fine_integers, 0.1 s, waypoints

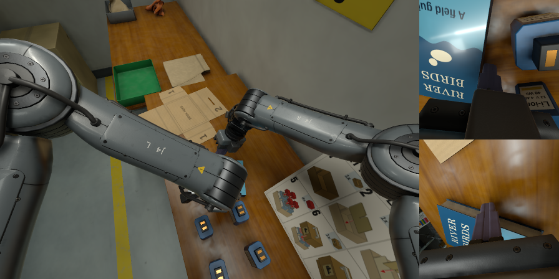R 547 23 911, -18 32 -93, 41 -84 -37, 0. L 379 10 914, 12 2 -99, -98 -13 -13, 0. Base. Head 9 57. Camera 229 11 1497, 54 9 -84, 15 -99 0
54662,2335,91141,-27059,-6265,1425,0,37890,1025,91440,-22817,20075,-1172,0,0,0,0,1553,9893

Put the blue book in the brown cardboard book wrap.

53202,2111,90894,-27006,-6315,1414,0,39426,1242,91239,-22958,20021,-1147,33,-9,-4,-1,1522,9895
